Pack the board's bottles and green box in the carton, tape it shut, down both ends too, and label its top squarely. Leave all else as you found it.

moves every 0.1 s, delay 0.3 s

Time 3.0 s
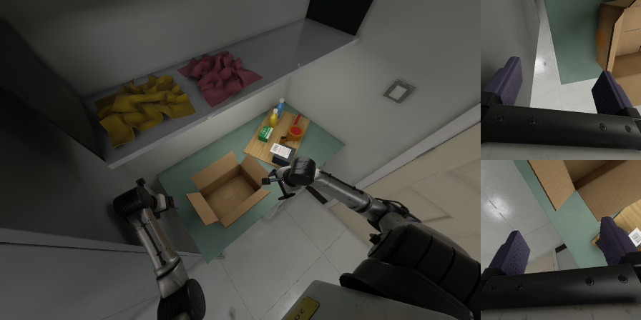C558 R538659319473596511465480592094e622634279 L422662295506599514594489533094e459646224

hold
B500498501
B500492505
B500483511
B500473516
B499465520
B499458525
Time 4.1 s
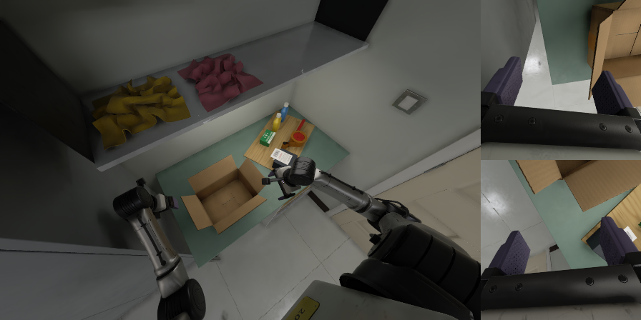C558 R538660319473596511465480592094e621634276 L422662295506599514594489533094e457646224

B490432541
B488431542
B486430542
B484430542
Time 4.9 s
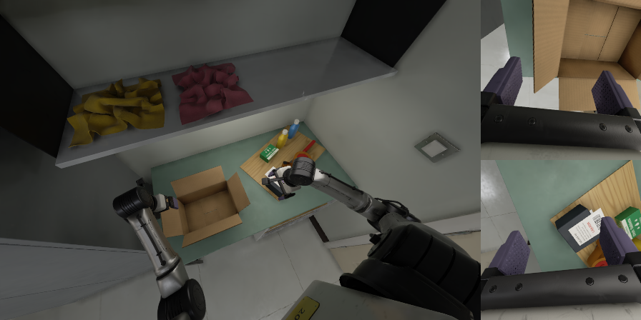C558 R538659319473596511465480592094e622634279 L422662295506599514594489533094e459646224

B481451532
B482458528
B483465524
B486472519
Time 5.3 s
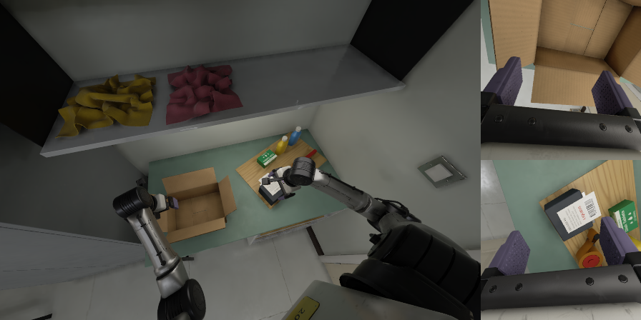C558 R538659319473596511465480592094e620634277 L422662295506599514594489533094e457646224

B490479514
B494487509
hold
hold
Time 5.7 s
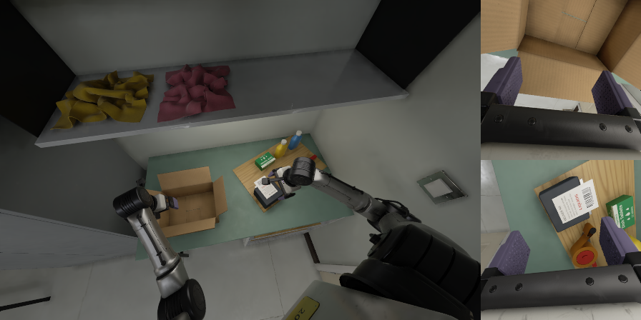C558 R538659319473596511465480592094e621634278 L422662295506599514594489533094e458646224

hold
hold
hold
hold
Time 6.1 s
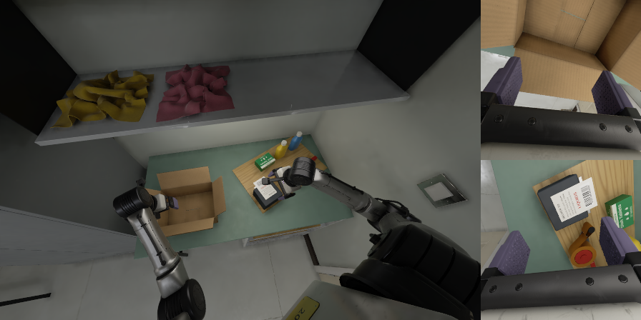C558 R538659319473596511465480592094e622634279 L422662295506599514594489533094e459646224

hold
R500502500 L500502500
R500507500e500507500 L500507500e500507500
R500515500e500516500 L500515500e500516500
R500522500e500522500 L500522500e500522500
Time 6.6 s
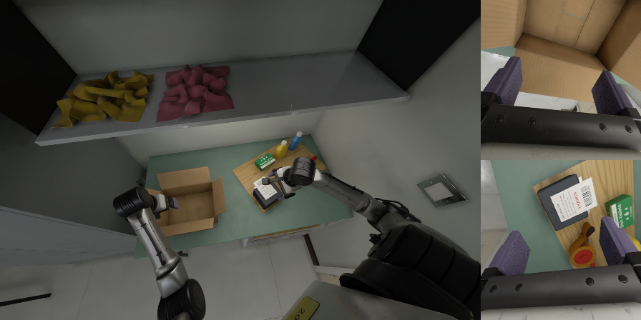C558 R538659319473596511465480592094e622634279 L422662295506599514594489533094e459646224

R500527500e500523498 L500527500e501523499
R500526500e500522498 L500526500e501522499
R500522499e500521499 L500522499e500521499
R500520500e500521500 L500520500e500521500
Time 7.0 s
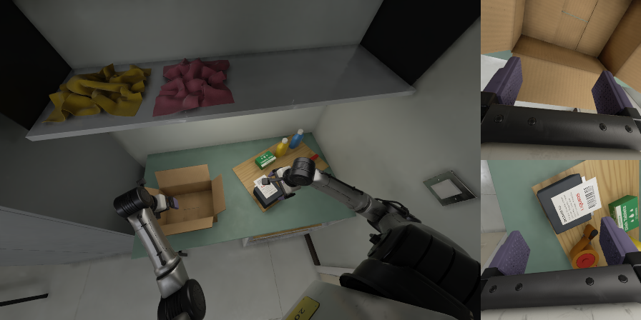C558 R538660319473596511465480592094e622633278 L422662295506599514594489533094e459645224

R500521500e500521500 L500521500e500521500
R500521500e500521500 L500521500e500521500
R500520500e500521500 L500520500e500521500
R500517500e500520502 L500516500e499520501
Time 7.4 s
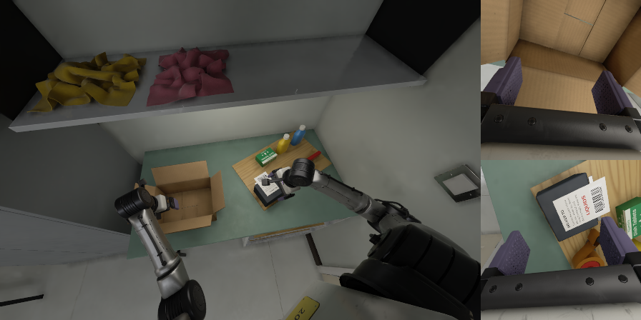C558 R538661319473596511465480592094e622633278 L422663295506599514594489533094e459645224

R500510500e500515503 L500509500e499516502
hold
hold
hold
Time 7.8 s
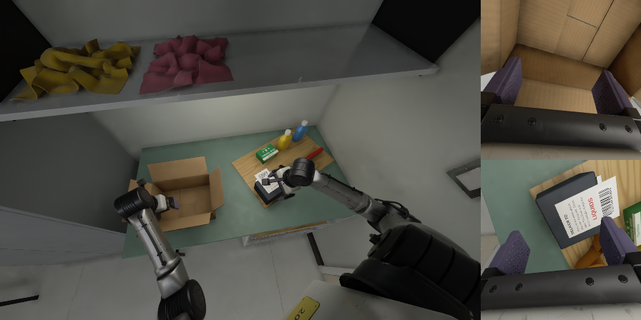C558 R538660319473596511465480592094e622633278 L422662295506599514594489533094e459645224

L500502500
hold
R500500500 L496498500500502503500
L490492499499506510500
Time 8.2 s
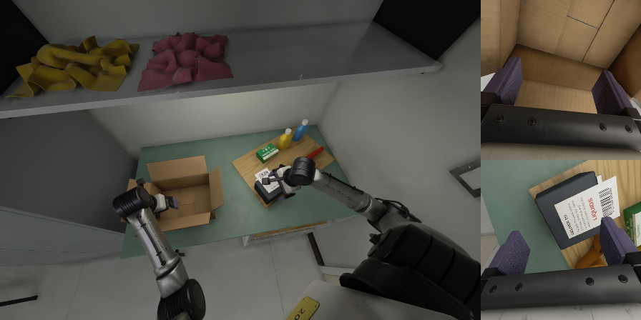C558 R538659319473596511465480592094e622634279 L422661295506599514594489533094e459646224

L481485499498511518500e488499497
L473478499497515525500e486499497
L470474499496518530500e487500497
L470473498495519531500e489501495
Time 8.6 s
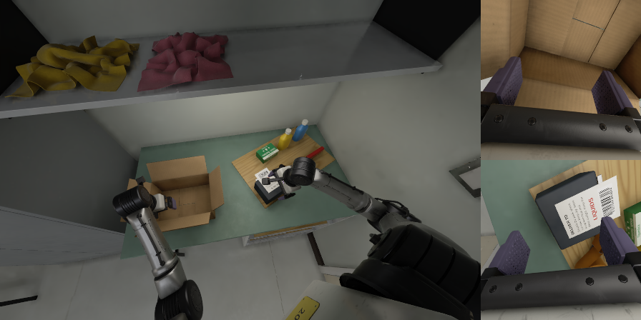C558 R538659319473596511465480592094e622634279 L419659295497599513596499527094e457646224

L473473498494519531500e487501491
L474473497492519531500e478501486
L476474497490519532500e470501481
L478475496490518532500e466500478
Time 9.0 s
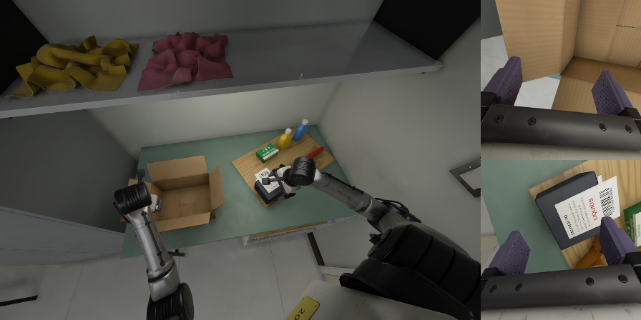C558 R538659319473596511465480592094e622634279 L407648294460591513591541500094e452646222

L481476496489518531500e465498477
L482476496487518531500e465496476
L482477495486517531500e465493474
L483478494486516531500e464491471
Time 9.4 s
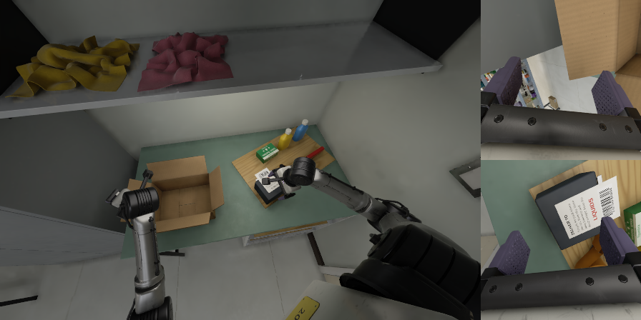C558 R538659319473596511465480592094e622634279 L397637293426565518559575470094e441646215

L485479493485516532500e464489469
L486480492484515532500e464487468
L486481491483514532500e465484467
L486483491483514532500e466481466
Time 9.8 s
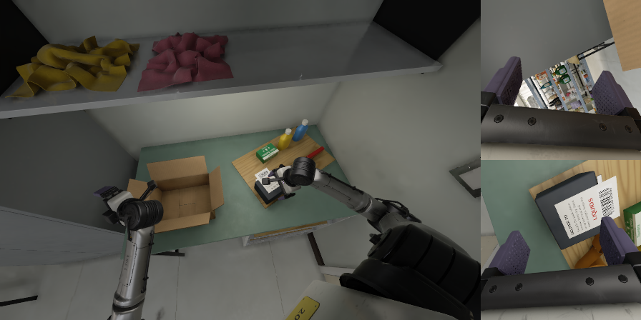C558 R538659319473596511465480592094e622634279 L390628291409531528511582444094e425644204

L488484491483514532500e467478465
L489485490483513531500e469475465
L490486490483512530500e472474467
L491488491484511528500e475473469
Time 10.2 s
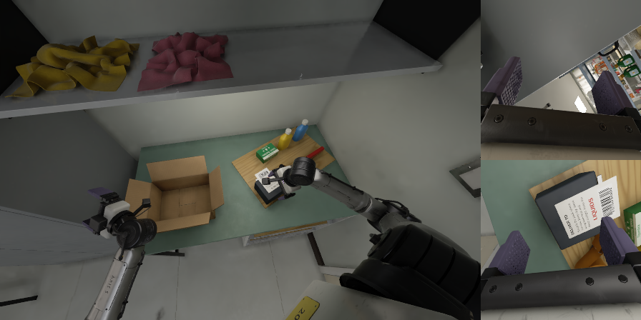C558 R538659319473596511465480592094e622634279 L385620287411496544462559429094e410637190

L493490492485510525500
L495491494487509522500
L496493495488508520500
L497494495489507519500
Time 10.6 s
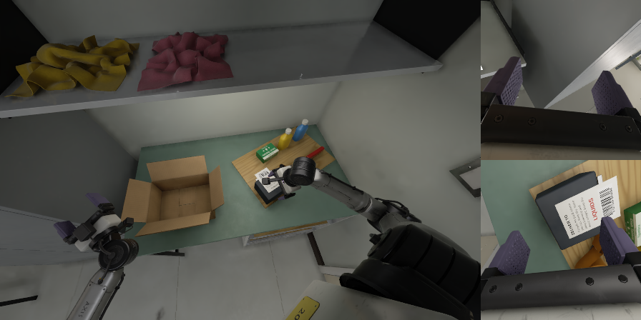C558 R538659319473596511465480592094e622634279 L381614283427474563433518428094e398626176

L497494495489507518500
L498495495489507517500e489478484
L498495496490507516500
L499496497490506515500
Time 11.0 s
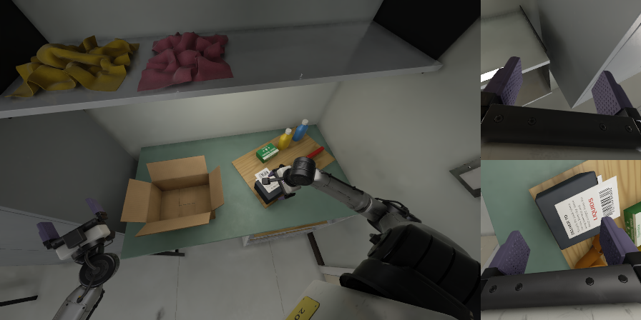C558 R538659319473596511465480592094e622634279 L379611281443467575425484436094e393617167

L499497497491506514500
L500498497491506513500
L499498497491506514500
L500498498490506515500
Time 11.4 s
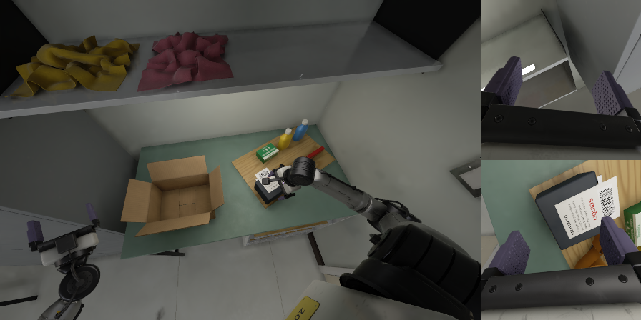C558 R538659319473596511465480592094e622634279 L379609279459468585426457448094e389609161

L500498498490505515500
L501498498491505514500
L501499498491505512500
L500500498492504511500e496486495
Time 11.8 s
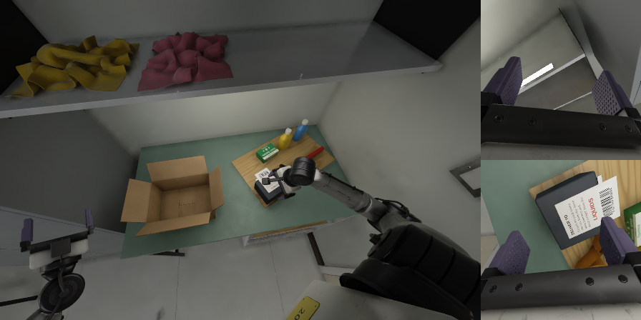C558 R538659319473596511465480592094e622634279 L379609278473473592433436462094e387603156

L500500498491505513500
L500500498487507518500
L500501497486507519500
L500500497488506517500
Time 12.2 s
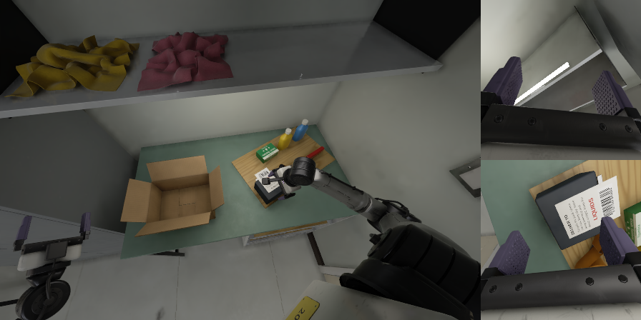C558 R538659319473596511465480592094e622634279 L379608277483481597444421475094e385598154

L501501498490505514500e497485496
L501501498490504514500
L500500497490504514500
L500501497491504512500
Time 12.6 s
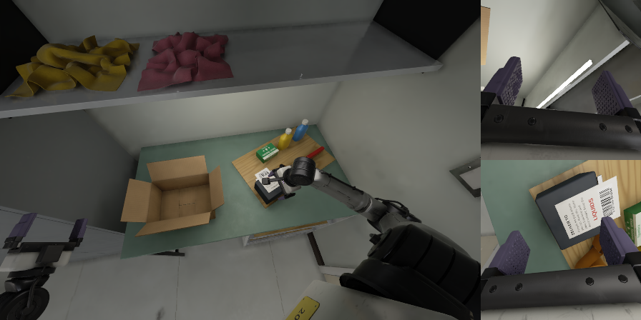C558 R538659319473596511465480592094e622634279 L379608276496496600466406495094e384592151

L500500497492504512500
L500501497491504513500
L500500496490504514500e502499497
L500500495490504515500
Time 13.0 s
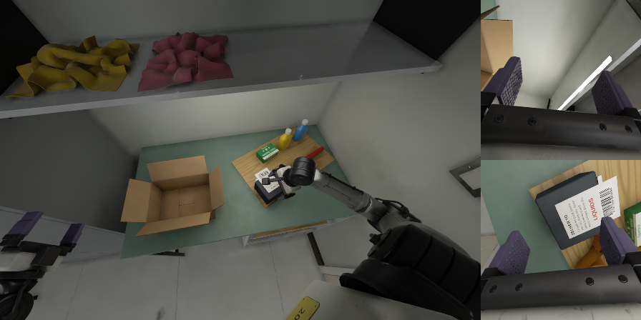C558 R538660319473596511465480592094e622634279 L379609275501510600484402510094e383587150

L500501495490504515500
L500499495490504515500
L500500494490504514500
L499499493490504514500
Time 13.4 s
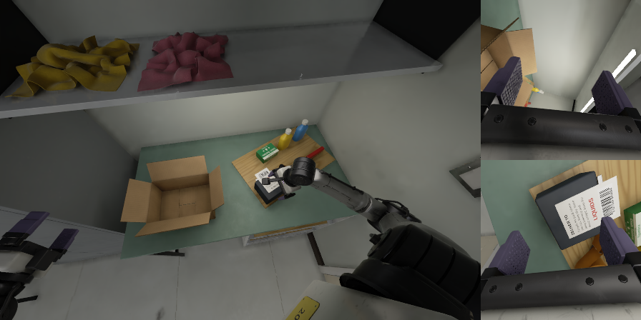C558 R538659319473596511465480592094e622634279 L379609273503524597507403524094e383585148

L500499493490504516500
L500499492489505517500
L500499490488505518500
L501498488488506519500
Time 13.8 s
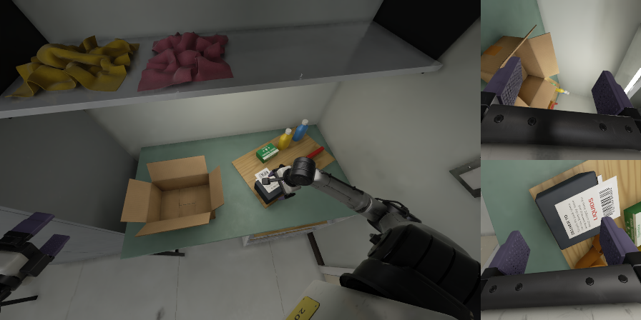C558 R538659319473596511465480592094e622634279 L378609270502539592529412537094e383582147

L501497486488506520500
L501496485487507521500
L502496483486507521500
L503496481486507522500
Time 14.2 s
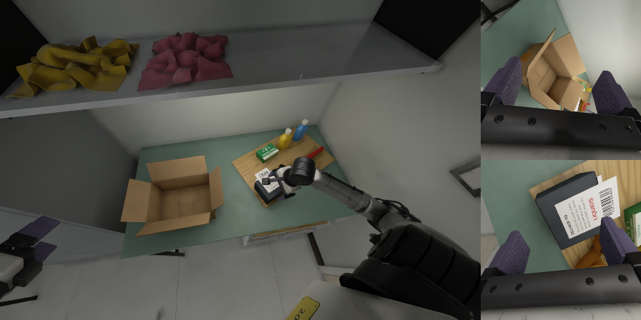C558 R538659319473596511465480592094e622634279 L379608266496554584554430547094e383579146

L504495478485508523500
L505494475484510524500
L505494476484509522500
L504496479487507518500
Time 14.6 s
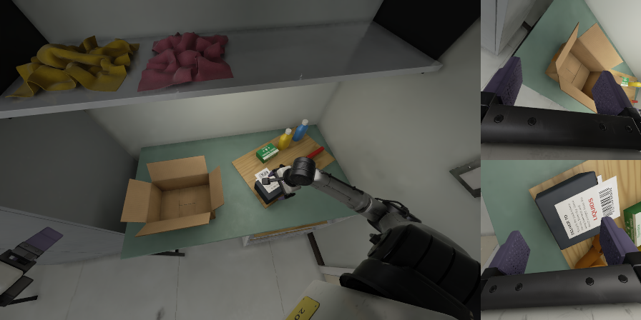C558 R538659319473596511465480592094e622634279 L380606257482568571580467551094e384575142

L503497486491505511500
L502499494496502505500
hold
hold
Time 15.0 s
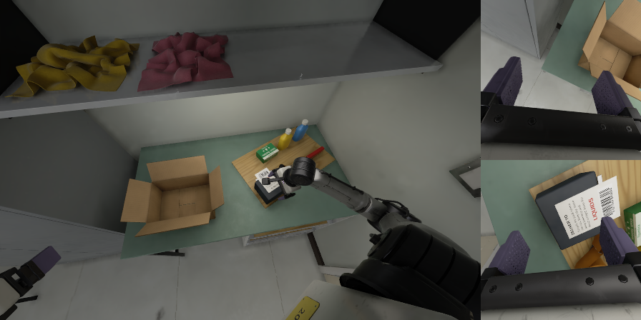C558 R538659319473596511465480592094e622634279 L382604249471574561589497545094e385573140

L500500500
B501504495
B506512481
B512521463
B514527453
